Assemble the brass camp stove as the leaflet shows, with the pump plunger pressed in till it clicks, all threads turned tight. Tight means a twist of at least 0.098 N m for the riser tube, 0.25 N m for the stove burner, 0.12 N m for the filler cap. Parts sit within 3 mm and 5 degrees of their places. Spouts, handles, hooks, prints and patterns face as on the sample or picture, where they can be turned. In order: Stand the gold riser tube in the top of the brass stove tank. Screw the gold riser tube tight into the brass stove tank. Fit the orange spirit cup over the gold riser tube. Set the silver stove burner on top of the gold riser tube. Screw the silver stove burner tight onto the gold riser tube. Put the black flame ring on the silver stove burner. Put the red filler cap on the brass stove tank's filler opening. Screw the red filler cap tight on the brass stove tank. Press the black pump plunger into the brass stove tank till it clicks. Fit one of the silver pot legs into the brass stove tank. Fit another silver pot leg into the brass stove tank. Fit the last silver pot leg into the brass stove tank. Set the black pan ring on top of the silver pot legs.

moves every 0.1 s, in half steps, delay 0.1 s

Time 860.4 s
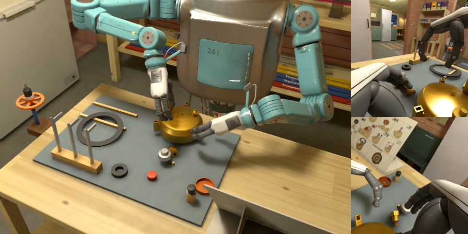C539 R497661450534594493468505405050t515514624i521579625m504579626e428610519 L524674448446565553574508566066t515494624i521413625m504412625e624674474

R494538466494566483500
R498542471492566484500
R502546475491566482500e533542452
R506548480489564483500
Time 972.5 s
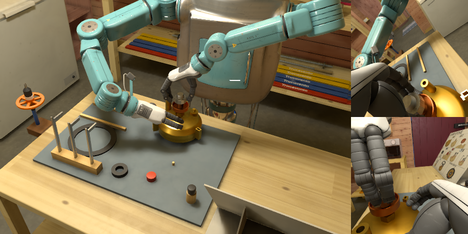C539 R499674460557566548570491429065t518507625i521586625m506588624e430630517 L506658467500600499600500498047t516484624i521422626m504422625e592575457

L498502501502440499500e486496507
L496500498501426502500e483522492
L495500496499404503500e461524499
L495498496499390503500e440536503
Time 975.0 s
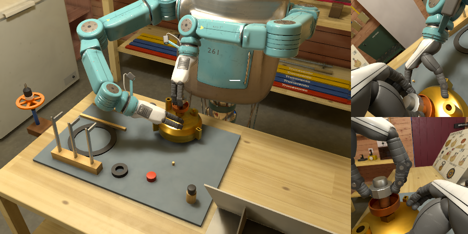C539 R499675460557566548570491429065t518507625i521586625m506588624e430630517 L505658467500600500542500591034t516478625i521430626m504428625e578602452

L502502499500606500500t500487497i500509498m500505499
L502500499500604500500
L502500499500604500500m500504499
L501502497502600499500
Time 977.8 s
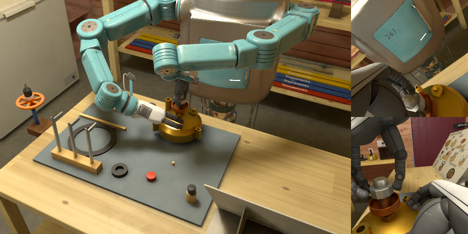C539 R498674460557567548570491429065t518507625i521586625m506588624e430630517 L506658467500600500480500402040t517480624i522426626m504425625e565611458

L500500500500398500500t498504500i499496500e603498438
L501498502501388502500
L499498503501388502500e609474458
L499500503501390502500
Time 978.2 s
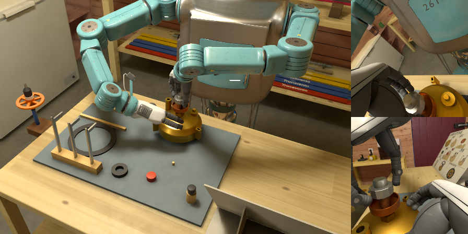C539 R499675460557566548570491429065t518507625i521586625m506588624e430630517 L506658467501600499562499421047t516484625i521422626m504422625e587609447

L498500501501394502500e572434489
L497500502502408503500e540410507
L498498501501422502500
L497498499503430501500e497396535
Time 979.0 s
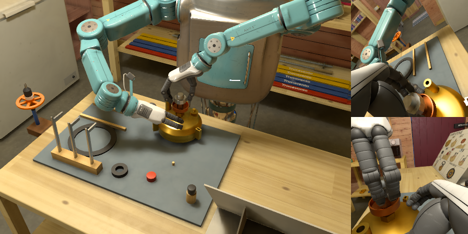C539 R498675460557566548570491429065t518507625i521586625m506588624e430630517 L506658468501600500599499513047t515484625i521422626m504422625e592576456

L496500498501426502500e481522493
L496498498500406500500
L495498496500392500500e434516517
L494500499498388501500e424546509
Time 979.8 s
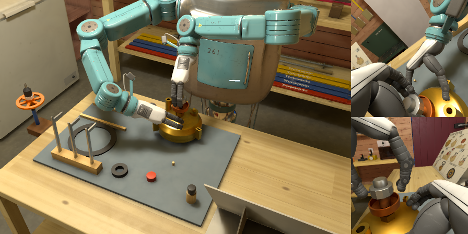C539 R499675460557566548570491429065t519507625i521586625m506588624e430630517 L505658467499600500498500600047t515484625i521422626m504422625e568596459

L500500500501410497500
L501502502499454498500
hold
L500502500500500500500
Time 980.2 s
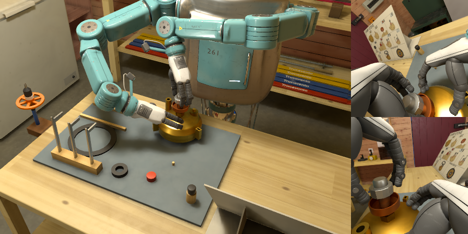C539 R499675460557566548570491429065t519507625i521586625m506588624e430630517 L505658467500600500458500591047t515484625i521422626m504422625e561599464

hold
Lt500496500i500503500m500503500
L499500498500504500500t500494500i500505500m500505500
L499500498500510500500t500494500i500505500
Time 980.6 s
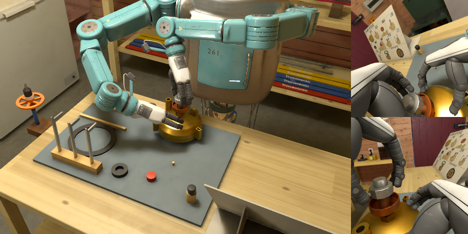C539 R499675460557566548570491429065t519507625i521586625m506588624e430630517 L505658467500600500459500591042t516481625i521424626m504425625e561599464

L499500498500522500500t500495500i500506500m500505500
L500500500500536500500t500496500i500506500m500505500
L502500499500564500500t499499500i500506500m501500500
L500502500503590501500t499497499i500502499m500500499e563502454
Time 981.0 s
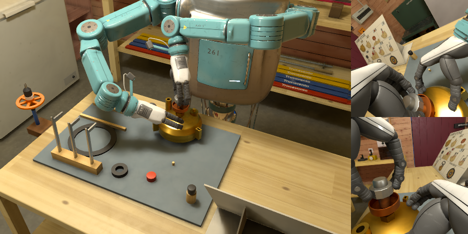C539 R499675460557566548570491429065t519507625i521586625m506588624e430630517 L505658467500600500486500599035t516479625i521430626m504428626e566598460

L501502502503604501500t500492498i500503499m500501499e577522445
L501502502500606500500t500486497i500506498m500504499e584538445
L502502499500606500500t500488497
L502502499500604500500t499488498i500507499
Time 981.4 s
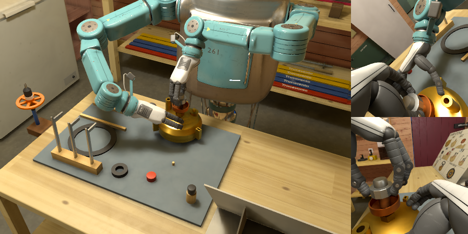C539 R499675460557567548570491429065t518507625i521586625m506588624e430630517 L505658468500600500559500581033t516477624i521430625m504428625e582603449

L503502498500604500500
L502502496503604501500
L502502496503600501500
L501502494501594502500
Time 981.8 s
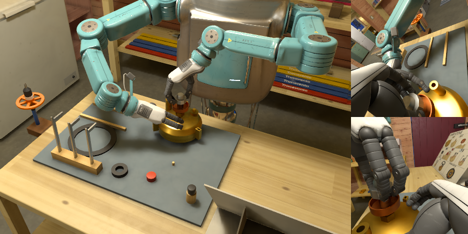C539 R499675460557567548570491429065t518507625i521586625m506588624e430630517 L506658468501600500598500520033t517477624i521430626m504428625e597607445

L499502496500590500500
L499502496502590499500
L498502494502592499500
L498502494502598499500e453534509
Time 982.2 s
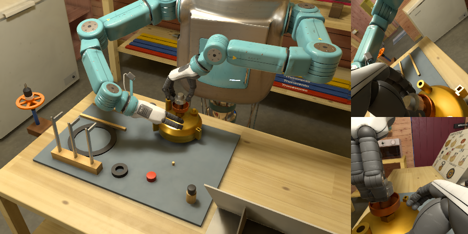C539 R499675460557567548570491429065t518507625i521586625m506588624e430630517 L506658468500600499589499455033t517477624i521430626m504428625e597614444

L498502494502602499500
L497502495502606499500e417514526
L498502497502606499500t496489497i499507498m500504499e406490535
L498502497502606499500e396476546
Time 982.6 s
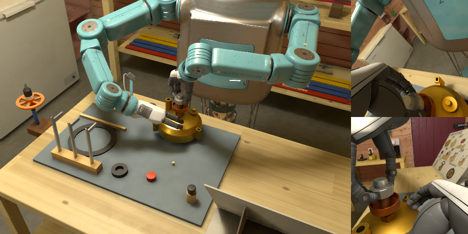C539 R499674460557567548570491429065t518507625i521586625m505588624e430630517 L507658467500600500526500403032t518476624i521430625m504428625e581616449

L496502498502606499500e392474558
L495502496500606500500
L494502499500590500500
L496500501501552497500
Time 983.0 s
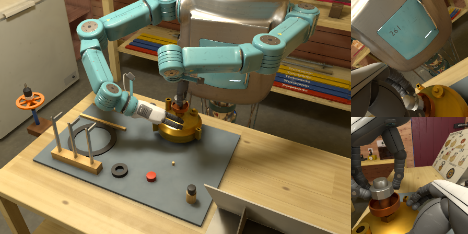C539 R498674460557567548570491429066t518507625i521586625m505588624e430630517 L507659466499600500464500407032t517476624i521430625m504428625e562613461

hold
hold
hold
L497500502500496500500t498494499i500505499m500503499
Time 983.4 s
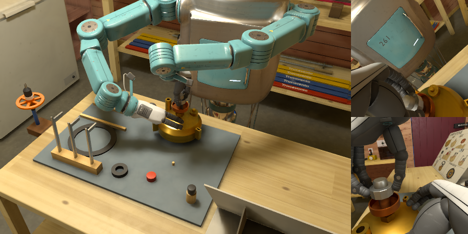C539 R498674460557567548570491429066t518506625i521586625m505588624e430630517 L507659466500600500456500410032t517476624i521430625m504428625e559613463

L497500502500492500500t500499500i500501500m500501500e507490496
L497502502500488500500t500501500i500499500m500499500e510488493
L497502502500484500500t500501500i500498500m500498500
L497502502500466500500t500502500i500498500m500498500
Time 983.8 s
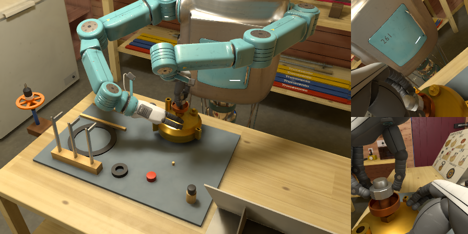C539 R498674460557567548570491429066t518506625i521586625m505588624e430630517 L506659466499600500463500407036t517478624i521428625m504426625e561611462

L497500502502442499500t500503500i500497500m500497500e550500460
L499500503502416499500t499506500i499495500m500496500
L501500502502396499500t498506500m500497500
L501500502500386500500t498504500i500497500
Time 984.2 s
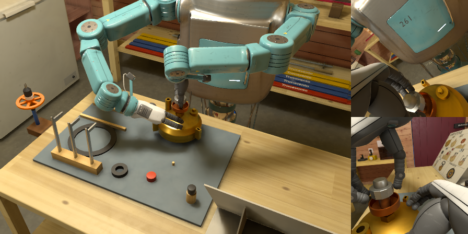C539 R498675460557566548570491429066t518507625i521586625m506588624e430630517 L506659467500600499528499404046t516484624i521423625m504422625e576612451

L499498503500386500500
L498498504503390501500e591460474
L497500502503394501500
L498500501501406502500
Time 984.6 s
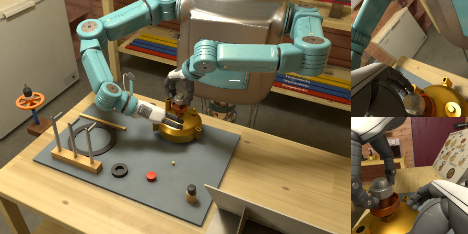C539 R499674460557566548570491429066t518507625i521586625m506588624e430630517 L506659467501600499583499444047t515484624i521422625m504422625e594604445

L498500501501422502500e519414514
L498500501501430502500
L498500501503432501500
L500500500503432501500e484442527
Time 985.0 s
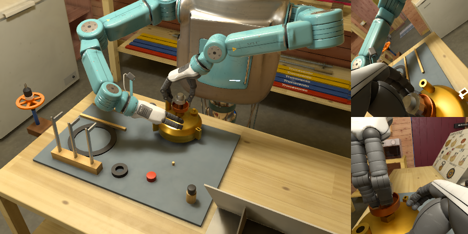C539 R498674460557566548570491429065t518507625i521586625m506588624e430630517 L506659468500600500600500500047t515484624i521422625m504422625e596585450

L499500498502432499500e484490508
L496500498500428500500e481520496
L496500498498410501500
L496498498498404501500
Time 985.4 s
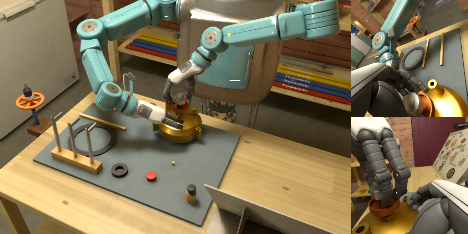C539 R499675460557566548570491429066t518506625i521586625m506588624e430630517 L506659468501600500588499547047t515484624i521422625m504422625e590585452

L494498499499438503500
L497500499501476502500
hold
hold
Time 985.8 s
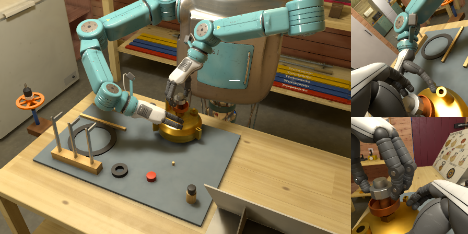C539 R499675460557566548570491429066t518507625i521586625m506588624e430630517 L505659467500600500571500570047t515484624i521422625m504422625e585584454

hold
hold
L500500500500504500500t500496500i500504500m500503500
L500500500500510500500t500494500i500505500m500505500
L502500499500522500500i500505500
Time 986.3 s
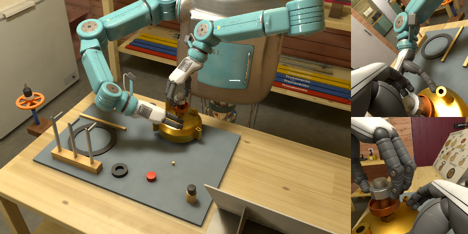C539 R499675460557566548570491429065t518507625i521586625m506588624e430630517 L505659468500600500573500568044t515483624i521424625m504424625e585584454

L502502499500536500500t500496500i500505500m500505500
L503502498499560498500t500501500i500505500m500505500e540508484
L503502498499580498500i500505500m500505500
L503500498500584500500i500506500m500499500e542504487
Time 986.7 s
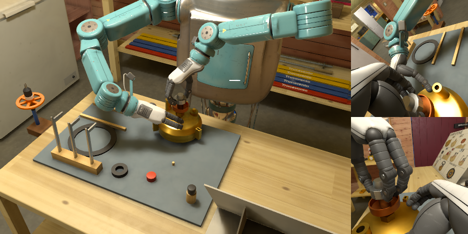C539 R499675460557566548570491429065t518507625i521586625m506588624e430630517 L506659468501600500591499540036t516480624i521430626m504429625e593586451

L502500499501578502500t499495499i500503499m500501499
L502500499501574502500t500491499i500505499m500502499e522556476
L502500499500576500500t500487498i499508498m500504499e516610466
L502500496500580500500e503636472
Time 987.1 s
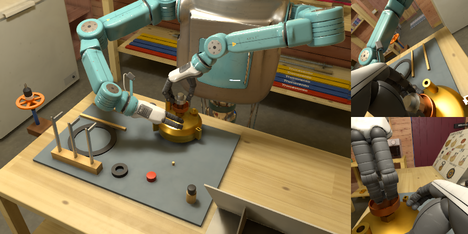C539 R499675460557566548570491429065t518507625i521586625m506588624e430630517 L506659468500600500599500485034t516479624i521431626m504430625e598598446

L503500498500562500500t500488498i499509498m500504499e490602488
L502500499500532500500
hold
hold
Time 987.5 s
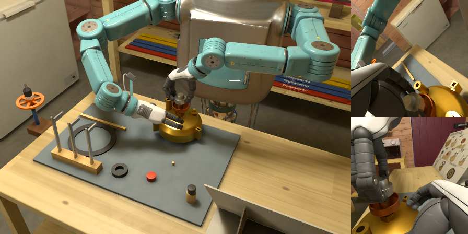C539 R499675460557566548570491429065t519507625i521586625m506588624e430630517 L506659468500600501588500452033t516478624i521430626m504430625e597611444

L499500498500506500500
R501510502 L501500497499542498500t500482496i500514496m501506498
R501514502 L501500497500576500500t501477494i500517495m501508498
L501500497501564502500
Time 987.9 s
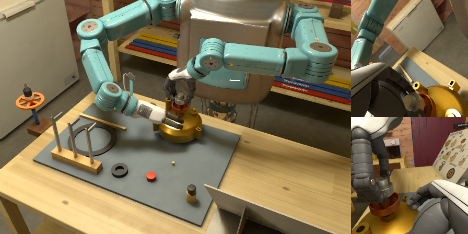C539 R499675460557567548570491429065t519507625i521586625m506588624e431630517 L506659467501600500577499436032t516478624i521430626m504430625e592615445

Lt500476494i499518495m500508498
hold
hold
hold
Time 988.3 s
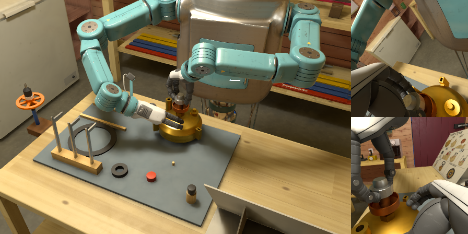C539 R499675460557566548570491429065t520507625i521586625m506588624e431630517 L506659467500600500562500422032t518477625i521430626m503431625e589616446

L499500498499546498500t498477493m501508497
L501500497500582500500e427496526
L499500498502566499500
L500500500500526500500t495477493
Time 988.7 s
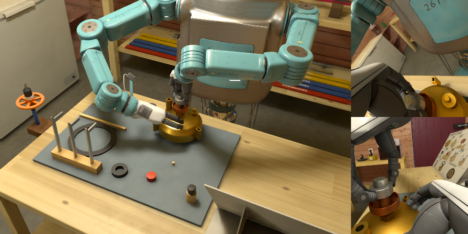C539 R499675460558566548570490429065t520507625i521586625m506588624e431630517 L506659467501600500527500404031t521477624i520430626m503432625e579616450

L502500499
Lt492477493
L502500499500502500500
L502500499500518500500
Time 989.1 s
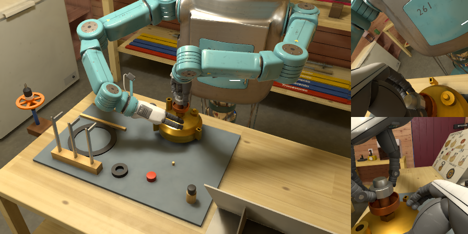C539 R499675460558566548570490429065t520507625i521586625m506588624e430630517 L507659467500600500526500404031t520477624i520430626m503432625e579616450

L501500497500544500500t491477493m501507498e457490521
L499500498500548500500
hold
Lt489477493
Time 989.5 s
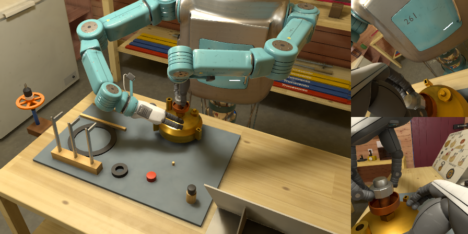C539 R499675460558566547570490429065t520507625i521586625m506588624e430630518 L506659467500600500504500400031t521477624i520430626m503432625e572615453

L502500499500504500500
Lt487477493
L499500498500508500500
L499500498500530500500
L499500498500550500500e450482533
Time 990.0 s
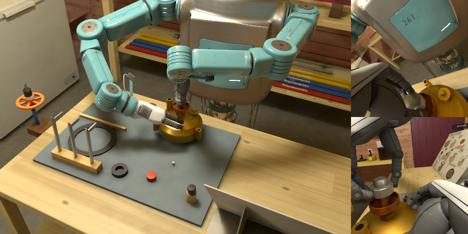C539 R499675460558567547570490429065t520507625i521586625m506588624e430630518 L507659467500600500496500400031t521477624i520430626m503432625e570615455

L499500498500540500500
L499500498500520500500
hold
hold
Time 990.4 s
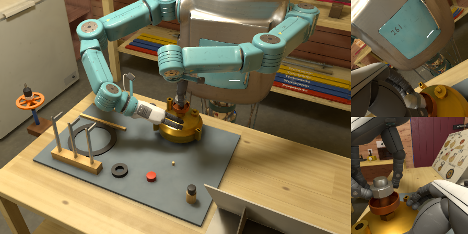C539 R499675460558567547569490429065t520507625i521586625m506588624e430630518 L507659467500600501480500402030t522476624i520430626m503432625e565613458

R501502504t495500500 L500500500499506498500t494484496i501515496m501505498
R501490504t495499500i500502500m498501502 L500500500499508498500t496494499i501505499m501502499
R499474503499500506500t496496500i500505500m499503501 L500500500500506500500t500501500i500499500m500499500
R493460497494506509500t499494500i500506500m499504501 L502498499500502500500t498501500i499499500m500498500
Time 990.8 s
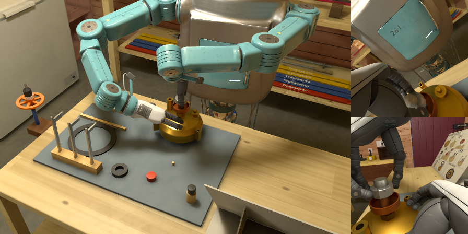C539 R498672460557568547570491429068t515506625i521588625m504589625e430629518 L506659467500600500477500403032t525477624i520429626m503432625e565612458

R481466486489514517500m500504500 L502490499500500500500t498502500i499498500m500497500
R466482474485522521500 L500478500500498500500t498502500i500498500m500497500
R448502457481528529500 L500464500500496500500t497506500i500494500m500494500
R435514447480530535500e491468515 L504454499500490500500t495508500i501493499m500491500e514466493
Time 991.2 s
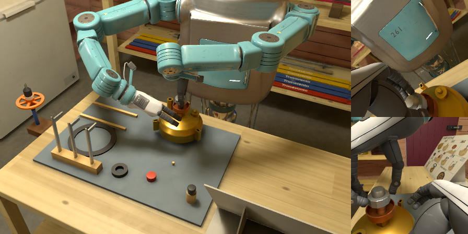C539 R491669454551580532560494420076t515501625i521592625m504593625e426622523 L507654467500600500479500402039t523480624i519425626m503428625e565610458

R431520438482532535500e495468503 L517454496500474500500t494506500m501493500e541464475
R432522432484530534500e502474492 L529458493500454500500t495503500
R434522428487528535500e506478484 L543468489500440500500i501500500
R435518426487528535500e514476470 L553476487501434502500t498500500
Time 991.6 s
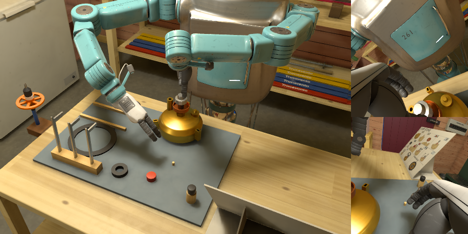C539 R478673442536592514544496410077t515501625i521592625m504593625e427617521 L511646466500600500502500400050t517486624i520420625m504421625e579604451

R436518424490530535500 L560484485501432502500
R441520424491530537500 L564490485502430499500
R450522430493526533500 L567494485502430499500t499500500
R459520441495522529500 L569492486502432499500e629482497
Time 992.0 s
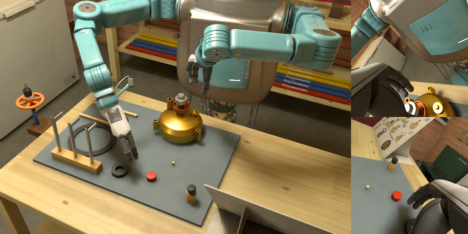C539 R464677425514599502526499403077t515501625i521592625m504593625e431613513 L523643462500600500550499414050t516486624i521421625m504421625e606601444

R473516458497516521500 L570492490500432500500e624472510
R484510475499510513500 L570492490500432500500e621472521
R492506488500506507500 L571490492503432501500e612472532
R498504497499502503500 L571490492503432501500
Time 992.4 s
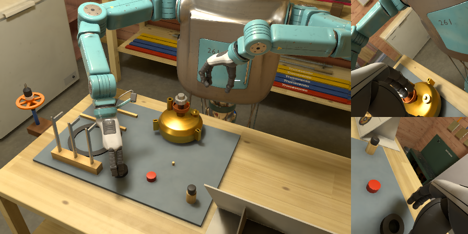C539 R458680417500600500515500401077t515501625i521592625m504593625e435612508 L540641460500600500589500454050t515486624i521421625m504421625e631596448

L572490493500432500500
L572492493500432500500
R500500500 L566494495502438499500
L557496496502448499500e561488546
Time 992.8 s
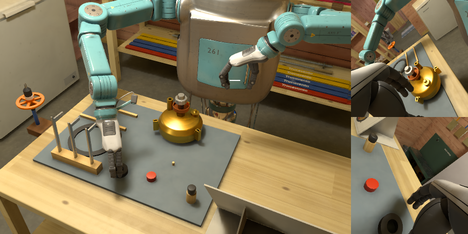C539 R458680417500600500515500401077t515501625i521592625m504593625e435612508 L555639458499600500600501501050t515486624i521421625m504421625e651592459

L543498496502464499500
L528498499502476499500
hold
hold
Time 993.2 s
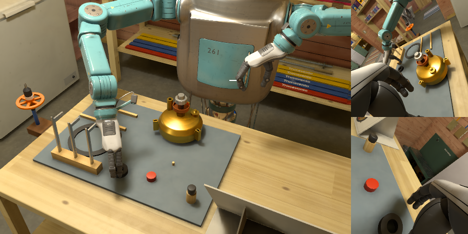C539 R458680417500600500515500401077t515501625i521592625m504593625e435612508 L561639458500600501598500520050t515486624i521421625m504421625e658591464

hold
R505512504t500504500i500495500m500495500 L500500500
R508524509
R508534509i500495500m500495500
